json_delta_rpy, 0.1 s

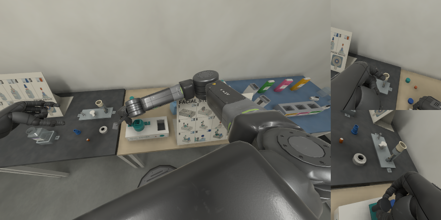R 442 50 126, 0 0 -100, 84 54 0, 11, tips 16 29 124, 15 66 126, 7 44 63, -10 41 57, -22 41 52. L 405 238 369, 18 -69 -70, -97 -25 0, 54, tips 16 0 125, 15 -93 126, 6 -44 74, -10 -40 66, -22 -39 59. Base. Head -23 54. Camera 60 -26 692, 53 -23 -81, -39 -92 0

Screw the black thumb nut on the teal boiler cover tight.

{"right": {"position": {"x": 0.0, "y": -0.6, "z": -0.9}, "rotation": {"roll": -0.1, "pitch": 0.4, "yaw": -11.1}, "grip": 0.00}}
